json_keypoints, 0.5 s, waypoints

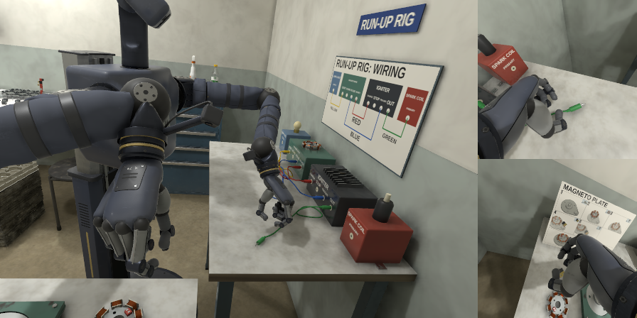R 401 -430 219, 25 5 -97, 18 -98 0, 11, tips 17 28 106, 17 66 107, 6 43 74, -10 40 66, -21 39 59. L 499 -34 44, -12 -34 -93, -95 33 0, 11, tips 18 -28 106, 18 -66 108, 7 -44 74, -10 -40 66, -22 -39 60. Base. Camera 561 -677 494, -24 89 -38, 95 30 11
{"right": {"points": [370.6, -435.4, 334.7, 397.8, -414.5, 218.6, 403.4, -445.3, 218.6], "thumb": [17.0, 28.5, 106.4], "index": [17.4, 66.2, 107.5], "middle": [6.0, 43.3, 74.0], "ring": [-9.6, 40.1, 65.6], "little": [-21.2, 38.8, 59.3]}, "left": {"points": [513.4, 6.8, 156.6, 484.4, -28.5, 44.5, 514.1, -38.8, 44.5], "thumb": [17.5, -28.3, 106.2], "index": [17.7, -65.7, 107.8], "middle": [6.6, -43.8, 73.8], "ring": [-9.8, -40.3, 65.6], "little": [-21.5, -39.4, 59.7]}, "base": [0.0, 0.0, 0.000]}

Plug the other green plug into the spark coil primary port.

{"right": {"points": [370.5, -435.3, 334.7, 397.8, -414.5, 218.6, 403.3, -445.4, 218.6], "index": [17.2, 65.9, 107.3], "middle": [5.8, 43.6, 73.8], "ring": [-9.7, 40.1, 65.1], "little": [-21.0, 38.8, 59.3]}, "left": {"points": [504.5, -18.5, 110.2, 474.8, -54.1, -1.6, 505.0, -64.7, -1.7], "thumb": [17.6, -28.2, 106.1], "index": [17.5, -66.4, 107.7], "middle": [6.6, -43.8, 73.9], "ring": [-9.8, -40.3, 65.7], "little": [-21.3, -39.5, 59.8]}, "base": [-0.1, 0.0, 0.000]}
